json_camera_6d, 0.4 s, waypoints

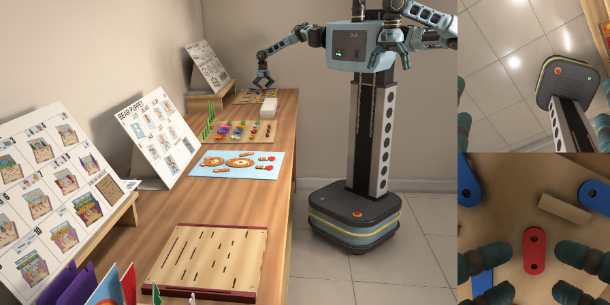R 233 -422 2507, 7 93 36, 97 -15 19, 28, tips 19 -22 109, 19 22 109, -19 22 109, -19 -23 109. L 606 -332 1429, 7 93 36, -77 -18 61, 112, tips 19 66 131, 19 -66 131, -19 -66 131, -19 66 131. Base. Camera 1343, -7 -93 -37
{"right": {"position": [0.233, -0.422, 2.507], "rotation": [-0.234, -0.338, 0.912, 0.970, -0.150, 0.193], "gripper": 0.028, "thumb": [0.019, -0.022, 0.109], "index": [0.019, 0.022, 0.109], "middle": [-0.019, 0.022, 0.109], "ring": [-0.019, -0.023, 0.109]}, "left": {"position": [0.606, -0.332, 1.429], "rotation": [-0.633, 0.320, -0.705, -0.771, -0.183, 0.610], "gripper": 0.112, "thumb": [0.019, 0.066, 0.131], "index": [0.019, -0.066, 0.131], "middle": [-0.019, -0.066, 0.131], "ring": [-0.019, 0.066, 0.131]}, "base": [0.000, 0.000, 0.000]}

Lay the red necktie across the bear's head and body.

{"right": {"position": [0.235, -0.401, 2.516], "rotation": [-0.235, -0.338, 0.911, 0.969, -0.151, 0.194], "gripper": 0.028, "thumb": [0.019, -0.022, 0.109], "index": [0.019, 0.022, 0.109], "middle": [-0.019, 0.022, 0.109], "ring": [-0.019, -0.022, 0.109]}, "left": {"position": [0.606, -0.332, 1.429], "rotation": [-0.633, 0.321, -0.705, -0.771, -0.183, 0.610], "gripper": 0.112, "thumb": [0.019, 0.066, 0.131], "index": [0.019, -0.066, 0.131], "middle": [-0.019, -0.066, 0.131], "ring": [-0.019, 0.066, 0.131]}, "base": [0.000, 0.000, 0.000]}
